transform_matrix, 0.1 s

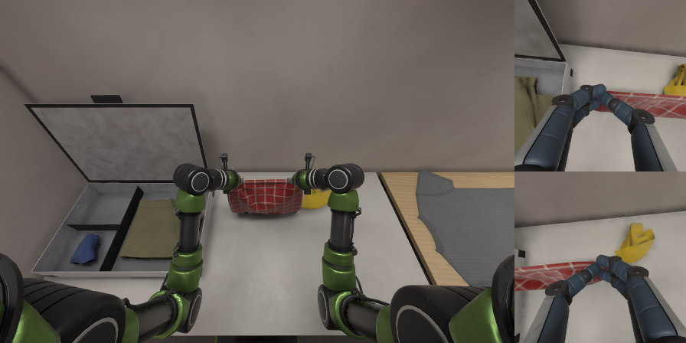R 525 -156 289, 54 0 -84, 0 -100 0, 0, tips 0 -7 146, 12 3 147, -12 4 147. L 523 98 290, 55 1 -84, 1 -100 0, 0, tips 0 6 145, 12 -1 146, -12 -5 147. Base. Head 0 52. Camera 108 0 882, 62 0 -79, 0 -100 0
right matrix: 0.840 0.002 0.542 0.525 0.004 -1.000 -0.001 -0.156 0.542 0.003 -0.840 0.289; gripper: 0.000; thumb: 0.000 -0.007 0.146; index: 0.012 0.003 0.147; middle: -0.012 0.004 0.147
left matrix: 0.838 0.009 0.546 0.523 0.006 -1.000 0.007 0.098 0.546 -0.002 -0.838 0.290; gripper: 0.000; thumb: 0.000 0.006 0.145; index: 0.012 -0.001 0.146; middle: -0.012 -0.005 0.147
base: 0.000 0.000 0.000
head: 0.002 0.906

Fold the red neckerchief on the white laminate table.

right matrix: 0.868 0.003 0.496 0.495 0.004 -1.000 -0.001 -0.156 0.496 0.003 -0.868 0.258; thumb: 0.000 0.005 0.140; index: 0.012 -0.007 0.143; middle: -0.012 -0.003 0.143
left matrix: 0.866 0.009 0.500 0.493 0.006 -1.000 0.007 0.098 0.500 -0.003 -0.866 0.259; thumb: 0.000 -0.003 0.141; index: 0.012 0.005 0.143; middle: -0.012 0.005 0.142
